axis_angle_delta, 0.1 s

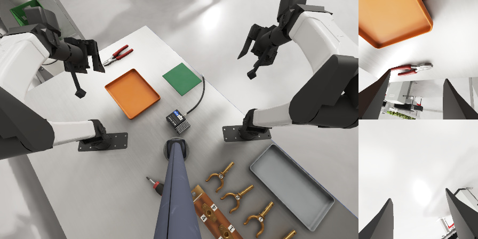R 329 -314 125, 49 8 -87, 33 90 27, 75. L 323 313 120, 53 -13 -84, 10 99 -10, 75. Camera -104 -4 619, 36 -2 -93, -7 -100 0

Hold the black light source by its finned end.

stay
